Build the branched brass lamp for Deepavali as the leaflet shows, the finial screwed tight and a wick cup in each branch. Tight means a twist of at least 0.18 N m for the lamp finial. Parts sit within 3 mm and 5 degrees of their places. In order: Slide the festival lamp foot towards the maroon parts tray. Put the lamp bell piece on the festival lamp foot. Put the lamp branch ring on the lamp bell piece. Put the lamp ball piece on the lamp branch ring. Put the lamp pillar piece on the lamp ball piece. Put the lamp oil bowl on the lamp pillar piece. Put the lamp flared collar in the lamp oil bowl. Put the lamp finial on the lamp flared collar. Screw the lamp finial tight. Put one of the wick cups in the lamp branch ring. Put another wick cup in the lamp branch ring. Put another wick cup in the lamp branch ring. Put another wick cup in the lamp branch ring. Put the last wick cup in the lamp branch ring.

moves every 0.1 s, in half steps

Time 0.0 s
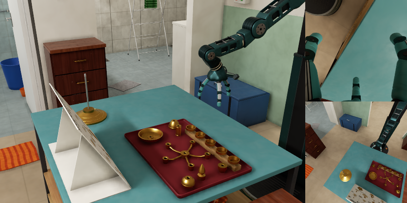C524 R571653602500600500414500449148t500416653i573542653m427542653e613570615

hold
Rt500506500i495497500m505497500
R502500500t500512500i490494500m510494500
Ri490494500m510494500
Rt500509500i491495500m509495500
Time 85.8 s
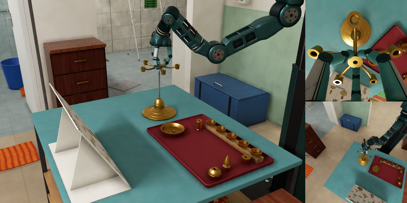C524 R503610598500600500560500420023t500486651i510506651m472516652e565593591

R500508502496500501500i473488481m533483481
R500520502494502499500i473488481m534483481
R500530502i473488481m534483481
R500536500498500500500i473488481m534483481
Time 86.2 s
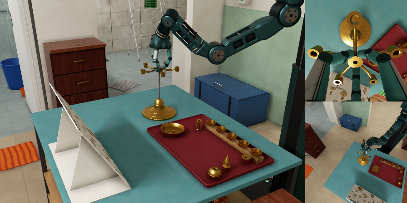C524 R502614599500600497559497419023t500486651i510506651m472516652e566594592

R502538500499500506500i473488481m534483480
R502540500498500514500i473488481m534483480
R504542499497500525500i473488481m534483480
R504544501497500533500i473488481m534483480
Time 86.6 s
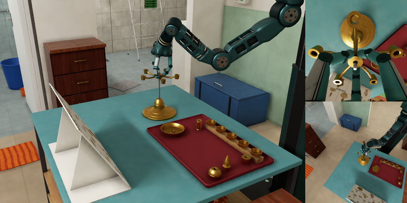C524 R503622598491600496559502420023t500486651i510506651m472516652e571604593

R504546501495502537500i473488481m533483481
R504548501496502539500i473488482m533483481
R504552501496500539500i473489482m534483481
R502556500497500535500i474490484m534483481
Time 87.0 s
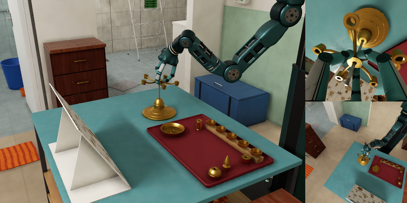C524 R503630599464593494556516419022t500486651i509505650m471517652e586619594

R500556500496500525500i476491485m534483480
R500556498498500514500t500520489i477491486m535483480
R498568498500500502500i477492487m535482480
R496580499501500492500i478492488m535482480
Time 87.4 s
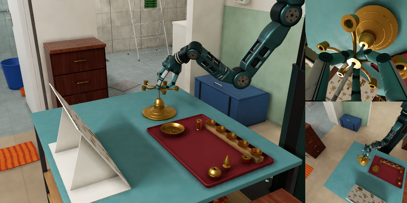C524 R503639599452588492554522419022t500486651i508505649m470517652e596626595

R496572499i478492488m535482480
R496554499i477492488m535482480
R498532498i477492488m535482480
Ri477493488m535482480
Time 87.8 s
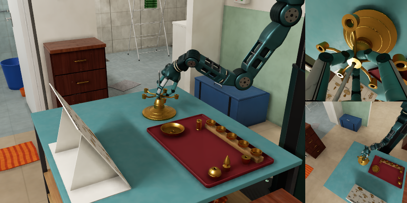C524 R503647599455589492555521419022t500487651i509505649m470517652e598627595

Rt499519488i477493487m535482479
Rt499519488i477493487m535482479
R496500501500500500500t499519488i477493488m535482479
Ri477493488m535482479
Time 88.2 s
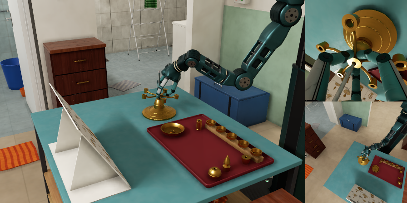C524 R503647599455589492555521419022t500487650i509505650m470517652e598627595

Rt499519489i477494488m535482479
R498502498t499519489i477493488m535482479
R500498500500500500500t499519489i477494488m535482479
Rt499519489i477494489m535482479
